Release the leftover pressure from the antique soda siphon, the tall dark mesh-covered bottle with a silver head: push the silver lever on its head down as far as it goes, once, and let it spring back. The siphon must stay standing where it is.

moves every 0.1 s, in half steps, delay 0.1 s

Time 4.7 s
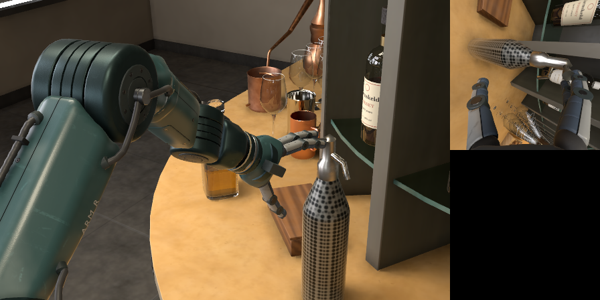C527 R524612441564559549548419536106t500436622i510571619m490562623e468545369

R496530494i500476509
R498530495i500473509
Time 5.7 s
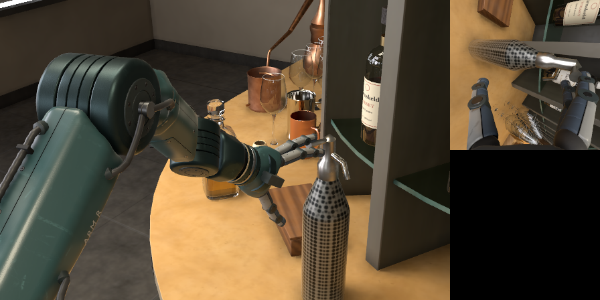C527 R523616440565558550546418534106t500436622i510579614m490562623e469549369

hold
R500526496
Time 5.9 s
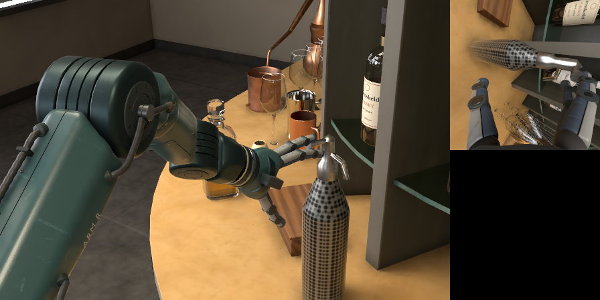C527 R523616440565557550546418534106t500436622i510579614m490562623e469549369

hold
R500522494
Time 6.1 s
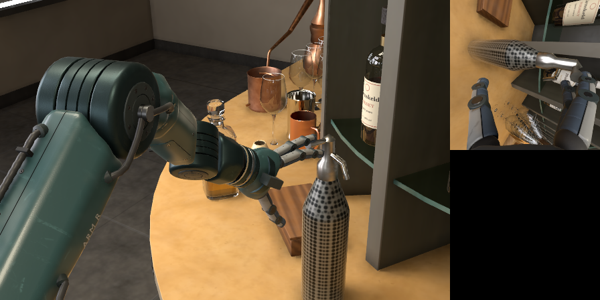C527 R523616440566557550546418533106t500436622i510579614m490562623e469550369

R500506494
R501486496
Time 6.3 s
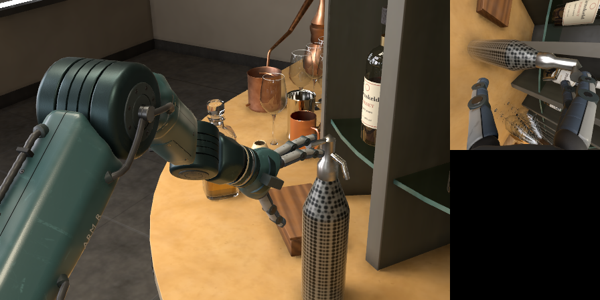C527 R523616440565557550546418534106t500436622i510579614m490562623e469549369

R503474499
R504468500
